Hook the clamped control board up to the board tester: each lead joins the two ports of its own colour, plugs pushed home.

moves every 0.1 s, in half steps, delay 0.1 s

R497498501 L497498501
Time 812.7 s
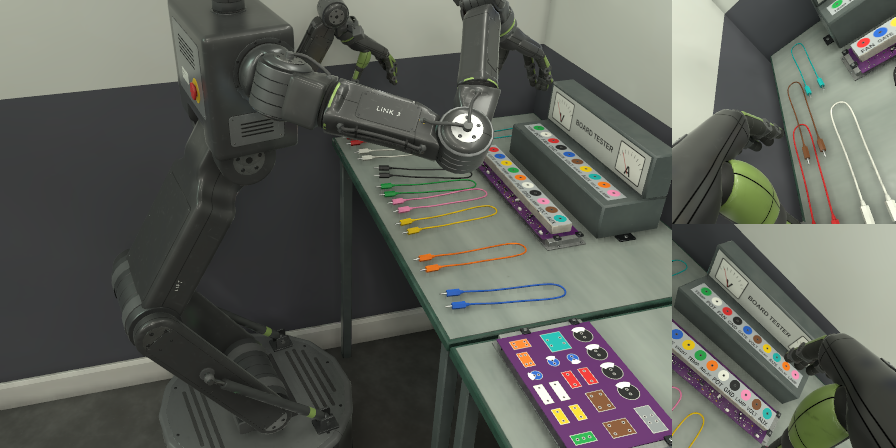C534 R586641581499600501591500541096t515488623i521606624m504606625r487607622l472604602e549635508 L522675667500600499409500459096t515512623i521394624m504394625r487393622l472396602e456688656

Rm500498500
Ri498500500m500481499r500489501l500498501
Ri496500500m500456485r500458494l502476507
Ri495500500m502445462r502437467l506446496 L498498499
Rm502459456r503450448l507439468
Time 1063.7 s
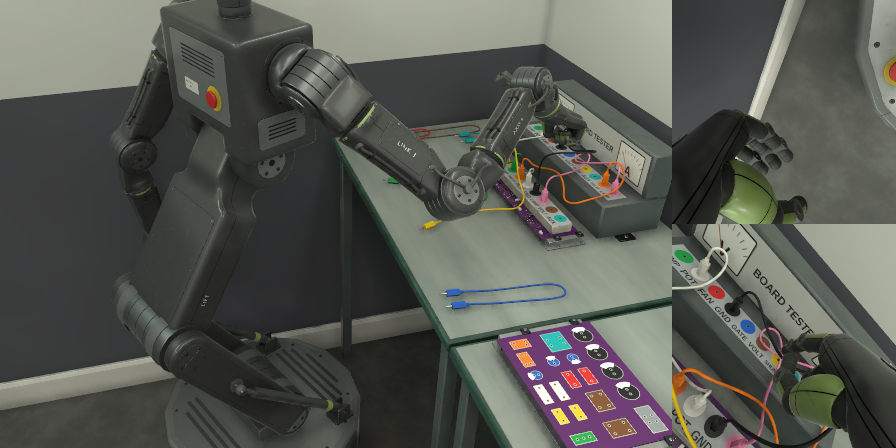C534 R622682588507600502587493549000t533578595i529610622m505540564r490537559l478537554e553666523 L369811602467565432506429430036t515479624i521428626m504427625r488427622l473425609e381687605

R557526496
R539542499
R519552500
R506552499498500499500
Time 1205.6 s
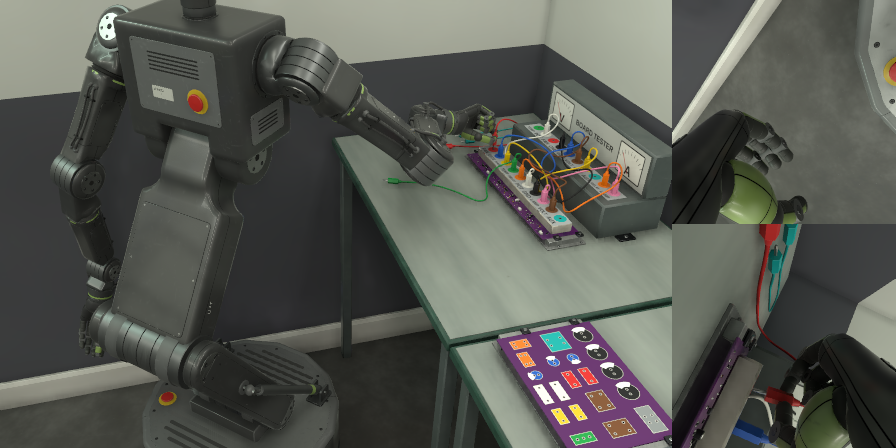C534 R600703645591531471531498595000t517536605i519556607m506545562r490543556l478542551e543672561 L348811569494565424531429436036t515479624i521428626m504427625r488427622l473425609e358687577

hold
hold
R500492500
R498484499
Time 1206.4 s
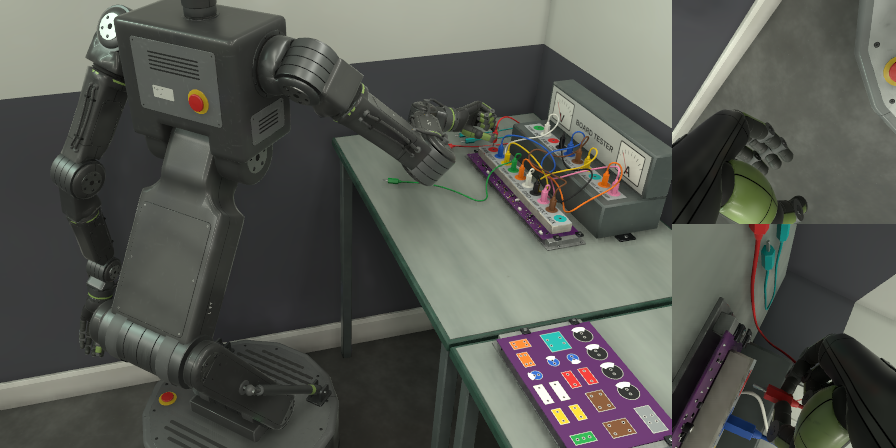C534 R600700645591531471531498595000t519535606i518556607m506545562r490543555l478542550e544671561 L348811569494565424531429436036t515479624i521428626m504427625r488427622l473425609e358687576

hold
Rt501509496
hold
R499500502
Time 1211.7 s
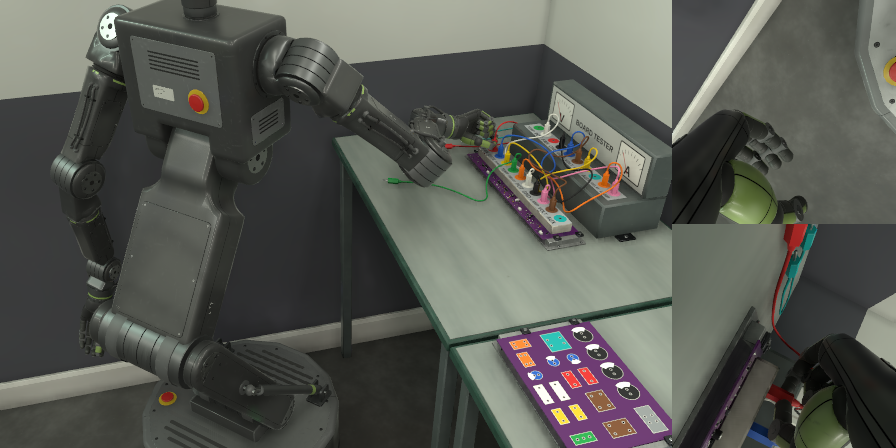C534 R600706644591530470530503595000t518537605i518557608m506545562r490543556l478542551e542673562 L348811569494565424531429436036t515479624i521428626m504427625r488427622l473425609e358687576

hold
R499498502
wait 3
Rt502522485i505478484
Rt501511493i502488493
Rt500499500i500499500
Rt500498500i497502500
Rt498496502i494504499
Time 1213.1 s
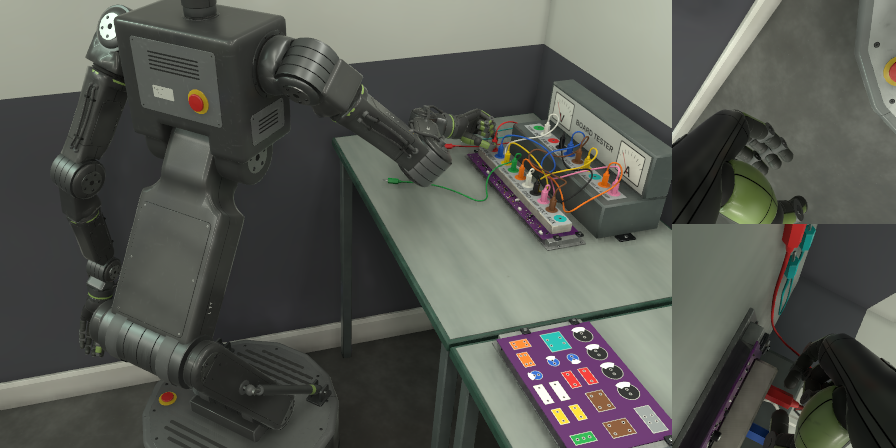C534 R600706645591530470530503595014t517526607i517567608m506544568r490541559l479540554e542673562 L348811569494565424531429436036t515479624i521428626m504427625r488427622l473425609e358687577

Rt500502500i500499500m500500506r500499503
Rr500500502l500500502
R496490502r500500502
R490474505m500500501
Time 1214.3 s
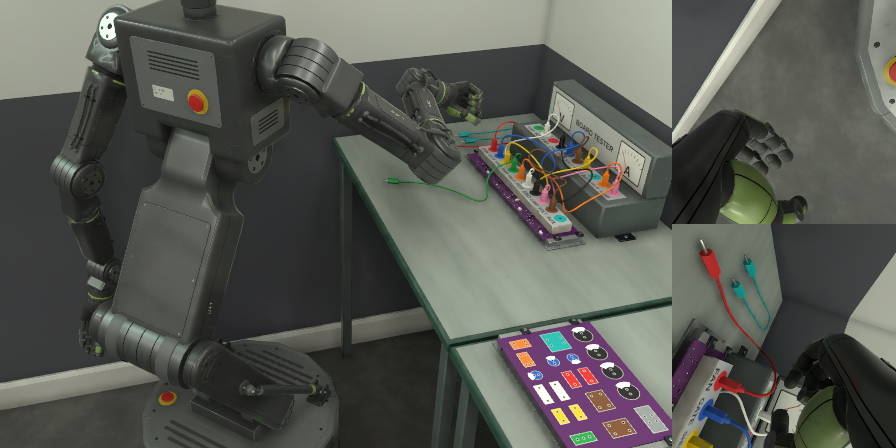C534 R586689644581554477522509597012t517528607i517566608m506544574r490540566l479539560e547668557 L348811569494565424531429436036t515479624i521428626m504427625r488427622l473425609e358687577

R464478489502490537500
R466478490501490536500e516480486
R466480490501492536500
R466480490501492536500
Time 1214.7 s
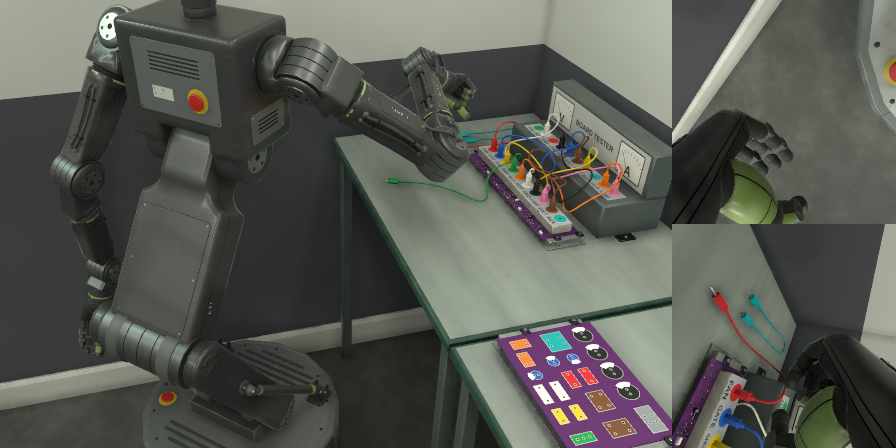C534 R577685642565574483512512599012t517528607i517566608m506544574r490540566l479539560e550665554 L348811569494565424531429436036t515479624i521428626m504427625r488427622l473425609e358687577

R465480492504490535500
R466480490502490534500
R469482490500492533500
R474482493502494530500
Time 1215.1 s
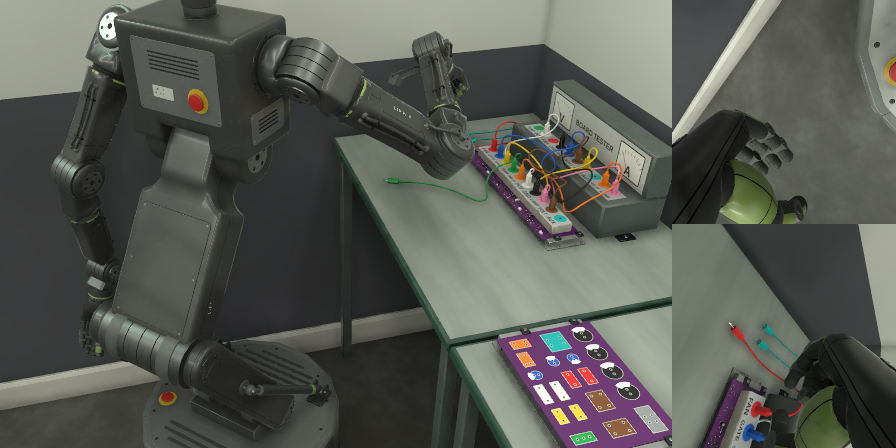C534 R569682640545588488502513599012t517528607i517566608m506544574r490540566l479539560e551663552 L348811569494565424531429436036t515479624i521428626m504427625r488427622l473425609e358687577

R479486496501494524500
R483490496500494519500
R489494498500498512500
hold
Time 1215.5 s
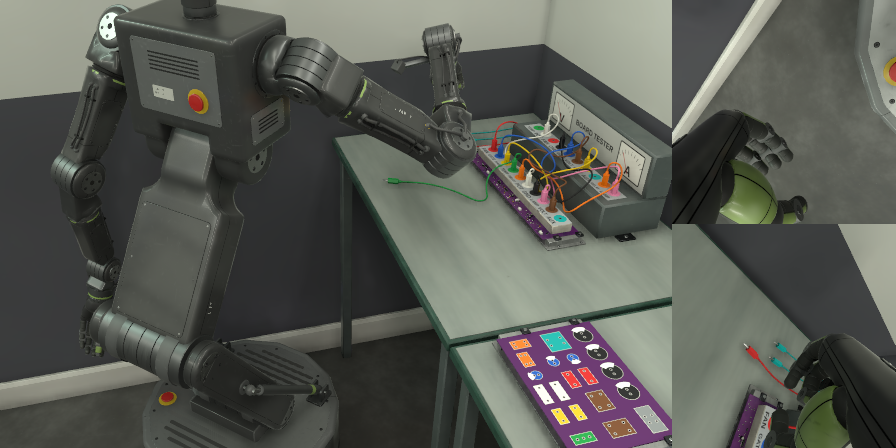C534 R565680639533594490496512599012t517528607i517566608m506544574r490540566l479539560e552662552 L348811569494565424531429436036t515479624i521428626m504427625r488427622l473425609e358687577

R497498501
hold
hold
B503496505
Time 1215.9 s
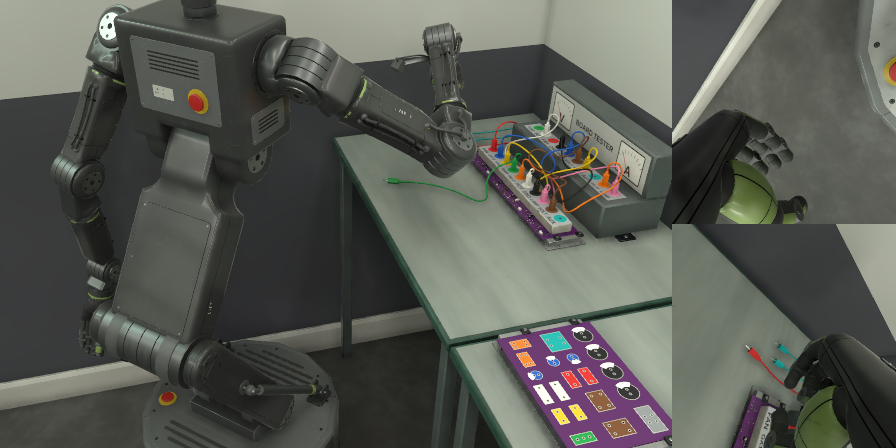C534 R565680639532594490497512599012t517528607i517566608m506544574r490540566l479539560e552662552 L348811569494565424531429436036t515479624i521428626m504427625r488427622l473425609e358687577

B512486516
B523475530
B531466540
B534462544
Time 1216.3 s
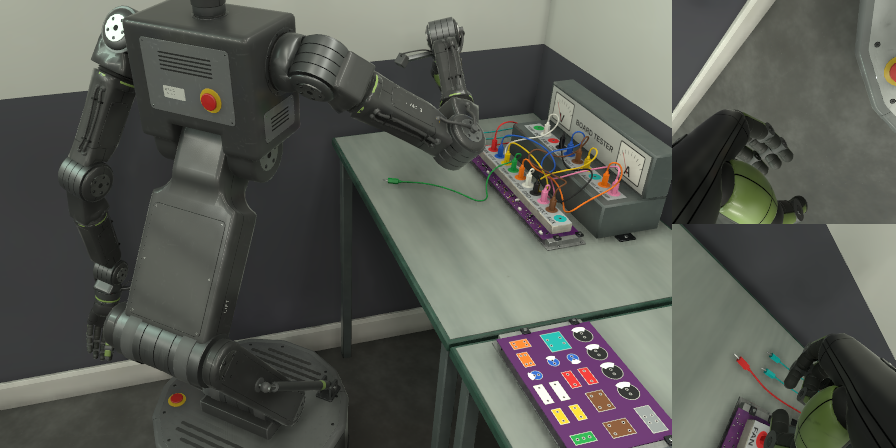C534 R570679652533594493489512599012t517528607i517566608m506544574r490540566l479539560e565662564 L360811564500565424535429439036t515479624i521428626m504427625r488427622l473425609e370687573

B531465540
B524474531
B513486517
hold
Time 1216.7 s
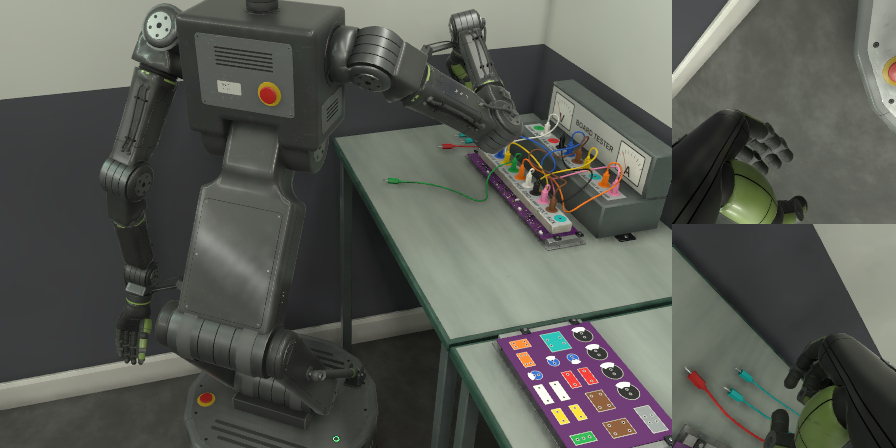C534 R579681669533594495480512597012t517528607i517566608m506544574r490540566l479539560e580662581 L377810561506565424542429443036t515479624i521428626m504427625r488427622l473425609e385687571

hold
hold
hold
hold
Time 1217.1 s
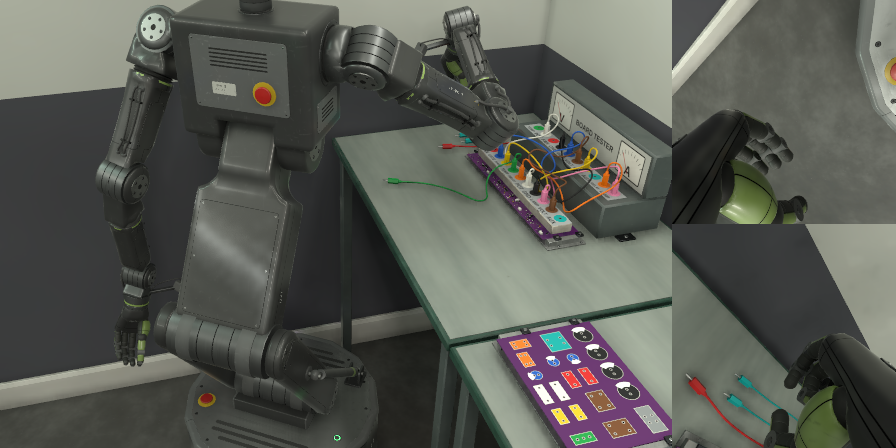C534 R577679667534594496480512597012t517528607i517566608m506544574r490540566l479539560e579662580 L375811561507565424541429443036t515479624i521428626m504427625r488427622l473425609e384687571

hold
R501500503
hold
hold
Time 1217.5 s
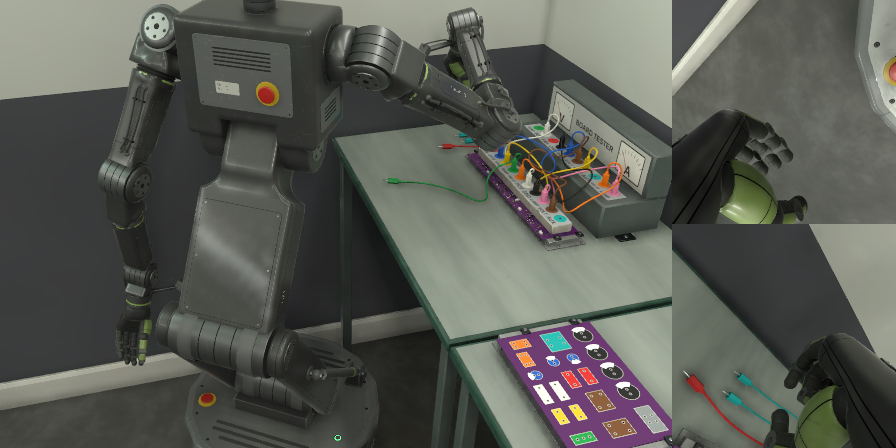C534 R578680668533594495480512597012t517528607i517566608m506544574r490540566l479539560e580662580 L376811561507565424541429443036t515479624i521428626m504427625r488427622l473425609e385687571

R497500501
R502506501500502504500
R504516500501504510500
R504526500502504515500
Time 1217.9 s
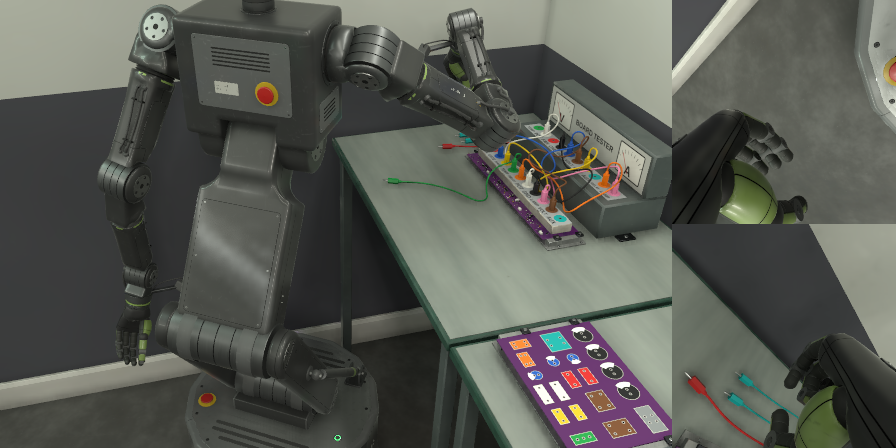C534 R578681668530595495481511598012t517528607i517566608m506544574r490540566l479539560e579663579 L376811561507565424541429443036t515479624i521428626m504427625r488427622l473425609e385687571

R506534499502506520500
R506542499501508524500
R507550500502510530500
R507554500503510533500
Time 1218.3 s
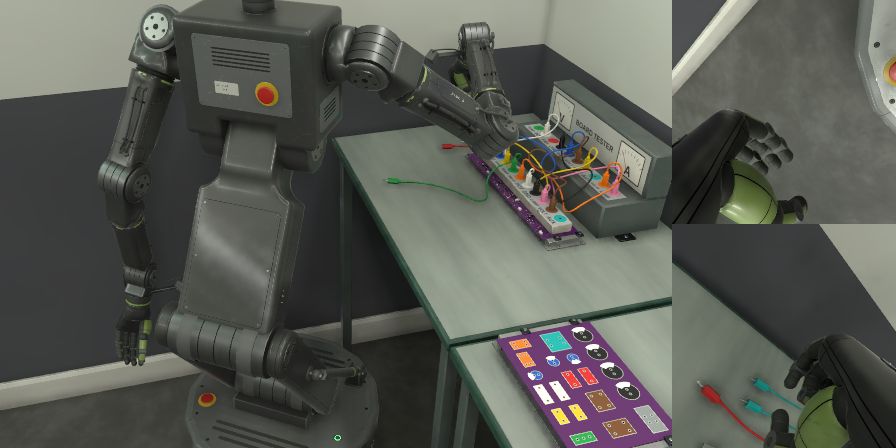C534 R578691667511599495485507599012t517528607i517566608m506544574r490540566l479539560e577666576 L376811561507565424541429443036t515479624i521428626m504427625r488427622l473425609e385687571

R508554498503510533500
R508552498503512533500
R509548501501512532500
R507544500501510529500
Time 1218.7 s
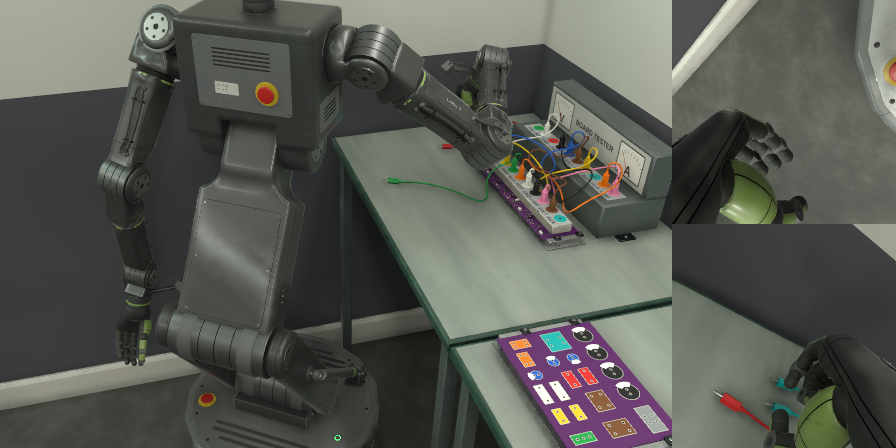C534 R579702667486599497492502600012t517528607i517566608m506544574r490540566l479539560e574671573 L376811561507565424541429443036t515479624i521428626m504427625r488427622l473425609e385687571

R506538499501508524500
R503536499503506518500
R502534501501504513500
R502522501
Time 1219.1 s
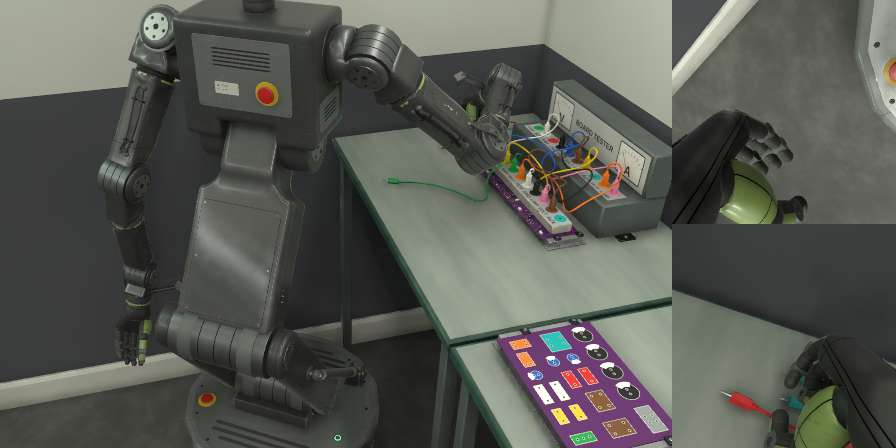C534 R580709667472596499496500600012t517528607i517566608m506544574r490540566l479539560e572673573 L376811561507565424541429443036t515479624i521428626m504427625r488427622l473425609e385687571

hold
hold
hold
R484498499
R469500500500502500500
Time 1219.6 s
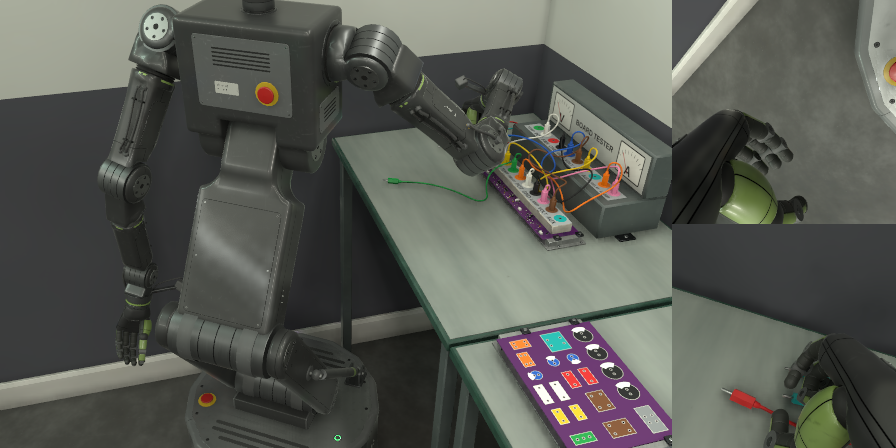C534 R580711667471596499497500600012t517528607i517566608m506544574r490540566l479539560e571674573 L375811561507565424541429443036t515479624i521428626m504427625r488427622l473425609e385687571

R463506498
R463510498
R477522499
R490530501
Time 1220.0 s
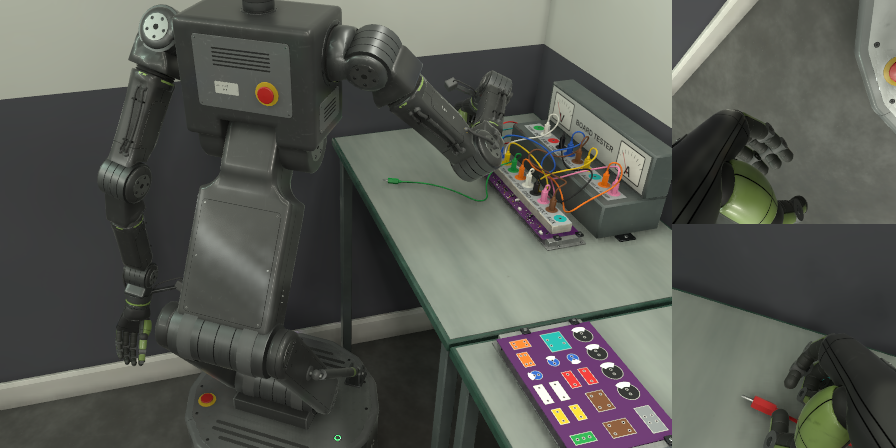C534 R572713667471596499498500600012t517528607i517566608m506544574r490540566l479539560e569677571 L375811561507565424541429443036t515479624i521428626m504427625r488427622l473425609e385687571

R497532501
R499526502
R499520502
R499514502
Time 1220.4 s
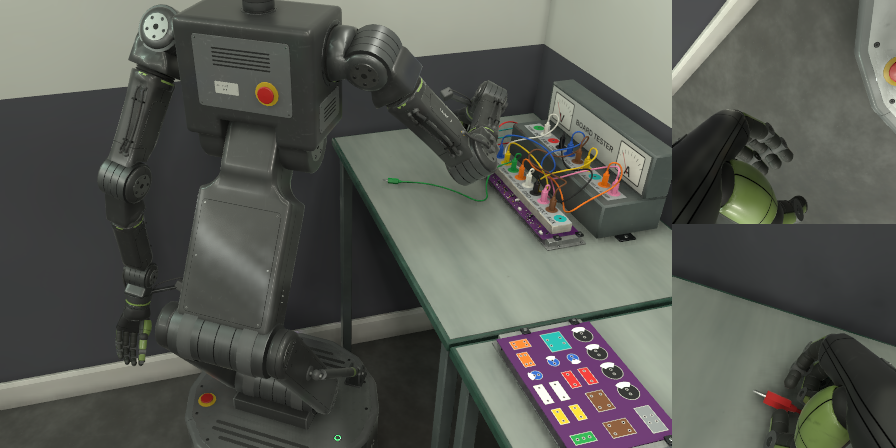C534 R572720667471596499497500600012t517528607i517566608m506544574r490540566l479539560e567678571 L376811561507565424541429443036t515479624i521428626m504427625r488427622l473425609e385687571

hold
R500500500
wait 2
Rt501500500
R500504500
R500510500
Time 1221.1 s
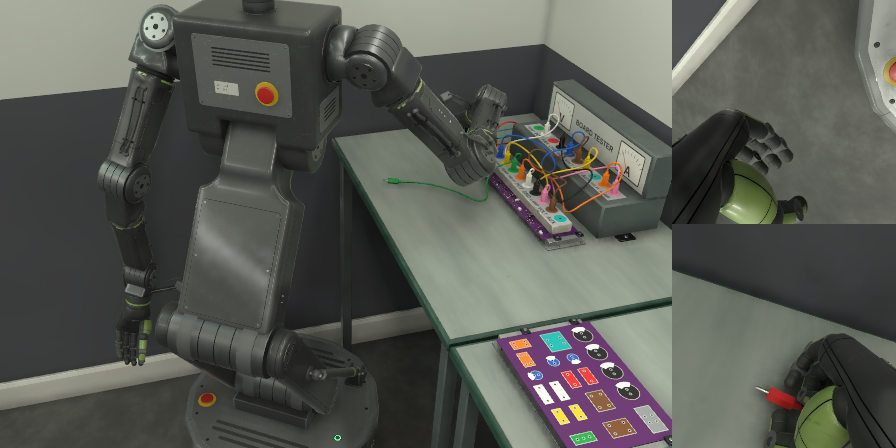C534 R572721667471596499498500600012t517528607i517566608m506544574r490540566l479539560e567678571 L375811561507565424541429443036t515479624i521428626m504427625r488427622l473425609e385687571

R499498502
Rt499499500
hold
Rt499500500
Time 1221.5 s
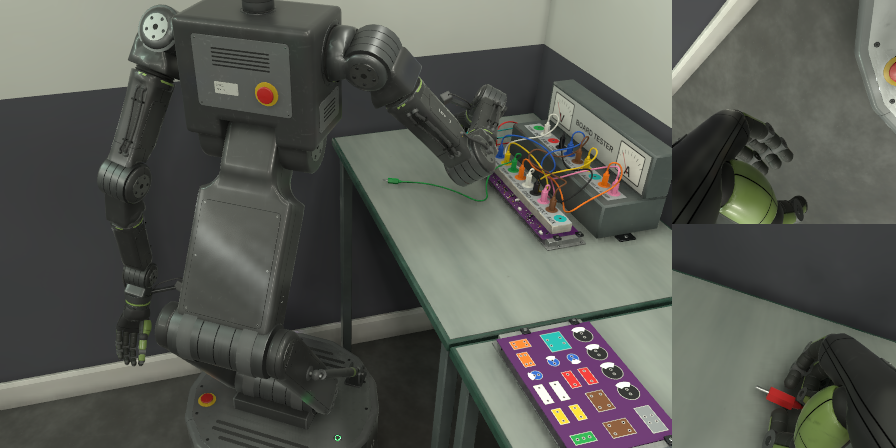C534 R572721667471596499498500600012t518528606i517566608m506544574r490540566l479539560e567678571 L375811561507565424541429443036t515479624i521428626m504427625r488427622l473425609e385687571

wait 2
Rt501504500i501495500
Rt501505500
Ri500495500
Ri500495500
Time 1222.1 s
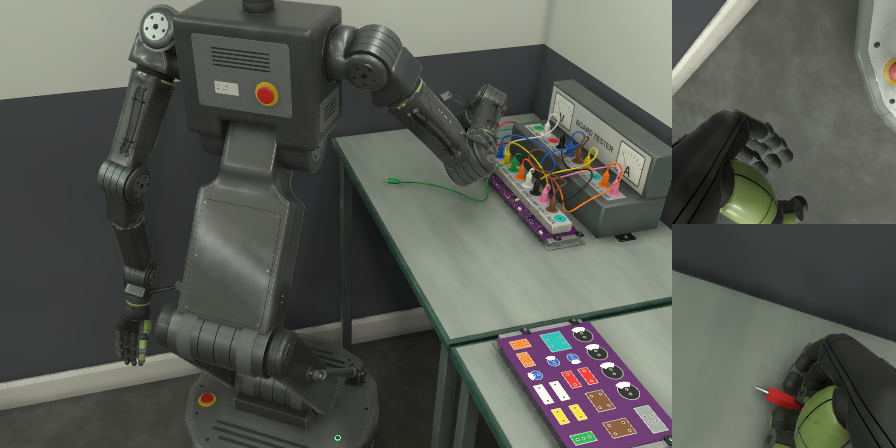C534 R572721667471596499498500600006t518532607i518562608m506544574r490540566l479539560e567678571 L375811561507565424541429443036t515479624i521428626m504427625r488427622l473425609e385687571

Ri501495500
Rt500502500i501494500
R500502500t500501499i501497498
R500506500t501509495i502491494m500500498r500500498l500501498
